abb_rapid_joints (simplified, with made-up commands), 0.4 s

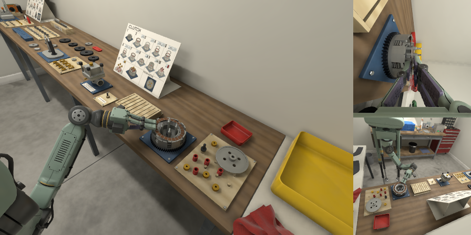R joints -116 25 72 127 87 76 -47, 637 153 79, 79 -58 -19, 15 -12 98, 6. Torso joints 618. Base. Camera 378 -246 547, 52 54 -66, 76 -64 8
MoveAbsJ [-116.5,24.7,71.8,127.3,86.6,76.3,-47.1], v10, fine, tool0;
g_MoveTo 5.9;
Set_torso [617.6];
Set_base [0.0,0.0,0.0];

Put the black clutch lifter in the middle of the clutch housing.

MoveAbsJ [-117.7,25.2,70.7,127.6,84.7,77.4,-47.1], v50, fine, tool0;
g_MoveTo 7.8;
